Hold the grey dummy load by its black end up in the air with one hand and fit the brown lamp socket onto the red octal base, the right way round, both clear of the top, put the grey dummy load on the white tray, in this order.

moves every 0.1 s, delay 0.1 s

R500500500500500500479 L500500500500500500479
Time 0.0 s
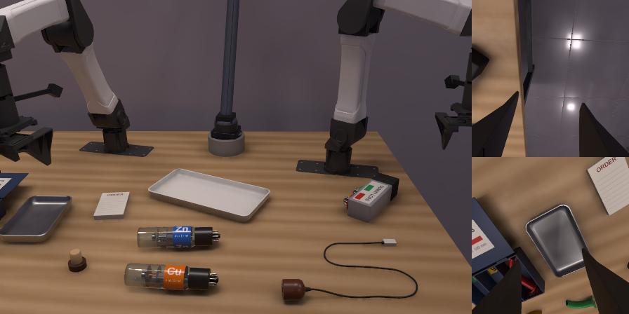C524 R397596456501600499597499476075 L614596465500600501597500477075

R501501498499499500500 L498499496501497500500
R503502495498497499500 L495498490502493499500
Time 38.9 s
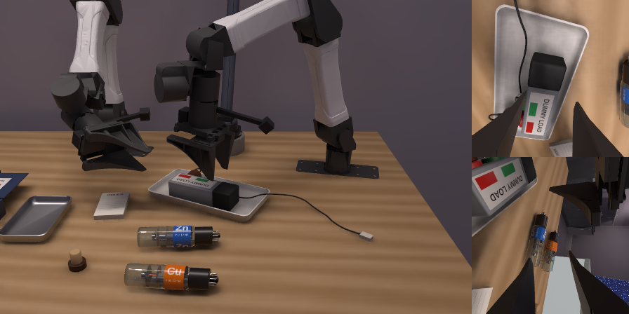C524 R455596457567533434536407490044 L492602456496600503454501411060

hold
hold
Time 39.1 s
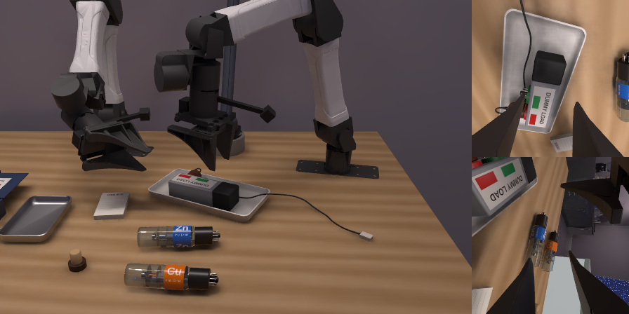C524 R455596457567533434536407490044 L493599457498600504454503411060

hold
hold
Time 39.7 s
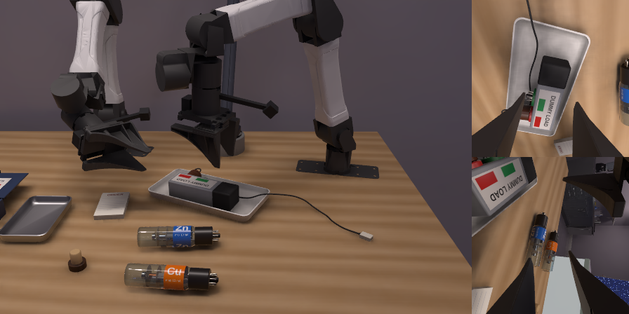C524 R455596457567533434536407490044 L495599458500600506454505411060

hold
hold
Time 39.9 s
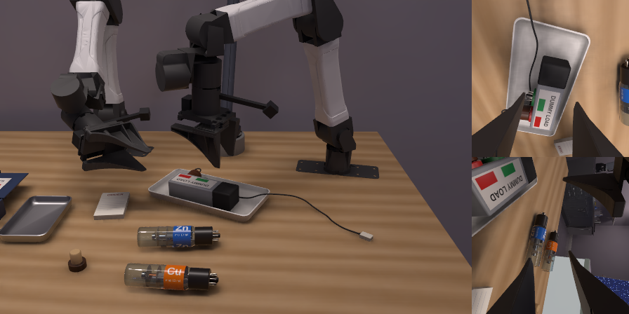C524 R455596457567533434536407490044 L495599458500600506454505411060

hold
hold
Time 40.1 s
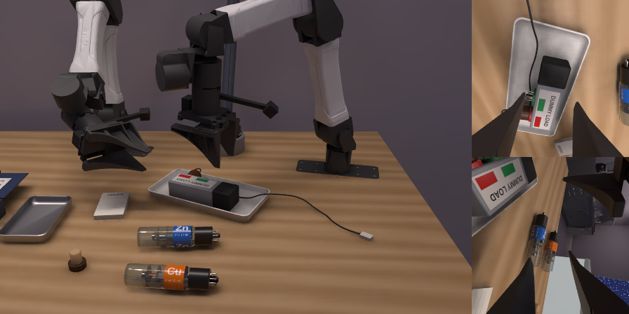C524 R455596457567533434536407490044 L495599458500600506454505411060

done
